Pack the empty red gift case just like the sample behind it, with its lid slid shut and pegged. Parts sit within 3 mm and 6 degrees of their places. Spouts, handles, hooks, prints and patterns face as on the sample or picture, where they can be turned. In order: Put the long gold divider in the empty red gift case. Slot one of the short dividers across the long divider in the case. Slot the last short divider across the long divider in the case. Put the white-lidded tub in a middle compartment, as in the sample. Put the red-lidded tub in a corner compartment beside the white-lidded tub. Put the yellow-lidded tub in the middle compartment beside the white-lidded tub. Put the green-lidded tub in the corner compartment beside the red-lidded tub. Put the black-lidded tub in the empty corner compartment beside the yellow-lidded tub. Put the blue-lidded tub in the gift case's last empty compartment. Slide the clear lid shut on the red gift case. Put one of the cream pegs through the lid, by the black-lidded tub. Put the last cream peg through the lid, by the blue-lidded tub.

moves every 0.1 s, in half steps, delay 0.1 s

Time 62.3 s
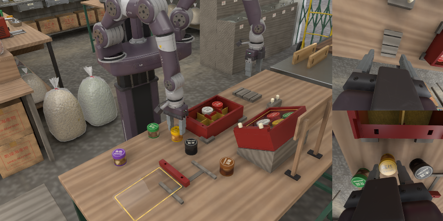C532 R500671489500600500578500437050e483547502 L600647575500600500423500436074e568529582

R497436500
R499414502500502500500
R512412507500516500500
R528428513502532501500
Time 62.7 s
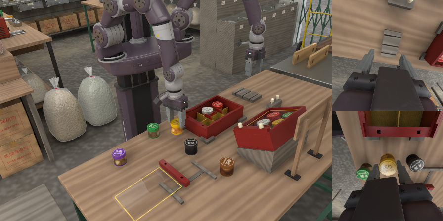C532 R500658489501600499577499437050e479537506 L600647575500600500423500436074e568529582

R552456521502556501500
R572482530500576500500
R581496535500584500500
R580500536500586500500
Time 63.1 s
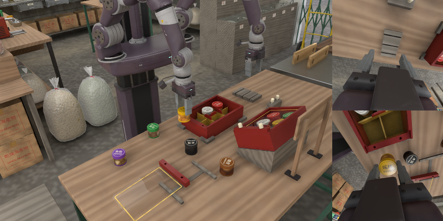C532 R510648494500600499547500412050e481531513 L600647575500600500423500436074e568529582

R578500535500586497500
R580498536500586497500
R580498536500588497500
R581498535500586497500
